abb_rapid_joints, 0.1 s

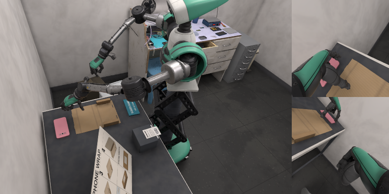R joints 90 44 -114 95 69 -30 25, 528 -112 92, 0 0 -100, 78 62 0, 0, tips 21 44 80, 17 47 124, 6 43 75, -10 41 66, -22 38 59. L joints 84 33 -111 69 62 -38 55, 627 186 63, -4 -1 -100, -100 3 4, 91, tips 15 5 125, 24 -101 126, 6 -101 126, -10 -40 66, -21 -39 59. Torso joints 348. Base. Camera 289 1024 995, -8 -72 -69, -100 3 9
T_ROB_R: MoveAbsJ [89.9,43.6,-113.9,94.5,69.3,-29.7,25.4], vmax, fine, tool0;
T_ROB_R: g_MoveTo 0.0;
T_ROB_R: Set_thumb [20.9,44.2,80.1];
T_ROB_R: Set_index [17.3,47.4,124.1];
T_ROB_R: Set_middle [6.3,43.2,74.6];
T_ROB_R: Set_ring [-9.8,40.5,66.0];
T_ROB_R: Set_little [-22.1,38.3,59.4];
T_ROB_L: MoveAbsJ [84.1,33.5,-110.7,69.3,62.0,-38.3,54.9], vmax, fine, tool0;
T_ROB_L: g_MoveTo 90.7;
T_ROB_L: Set_thumb [14.8,4.7,125.1];
T_ROB_L: Set_index [23.9,-101.2,125.6];
T_ROB_L: Set_middle [6.3,-100.6,125.5];
T_ROB_L: Set_ring [-9.8,-40.0,66.1];
T_ROB_L: Set_little [-21.0,-38.8,59.1];
Set_torso [348.1];
Set_base [0.0,0.0,0.0];

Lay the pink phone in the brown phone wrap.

T_ROB_R: MoveAbsJ [90.0,43.7,-113.9,94.6,69.3,-29.8,25.4], vmax, fine, tool0;
T_ROB_R: Set_thumb [20.8,44.3,80.1];
T_ROB_R: Set_index [17.2,47.6,124.2];
T_ROB_R: Set_middle [6.3,43.2,74.5];
T_ROB_R: Set_ring [-9.8,40.5,65.9];
T_ROB_R: Set_little [-21.4,38.7,59.4];
T_ROB_L: MoveAbsJ [83.2,32.1,-110.3,60.6,60.4,-41.0,63.3], vmax, fine, tool0;
T_ROB_L: g_MoveTo 92.7;
T_ROB_L: Set_thumb [15.0,7.0,124.6];
T_ROB_L: Set_index [23.3,-100.2,125.6];
T_ROB_L: Set_middle [6.3,-100.3,125.4];
T_ROB_L: Set_ring [-9.9,-40.0,66.6];
T_ROB_L: Set_little [-20.7,-38.8,59.3];
Set_torso [347.0];
Set_base [0.1,-0.2,0.0];
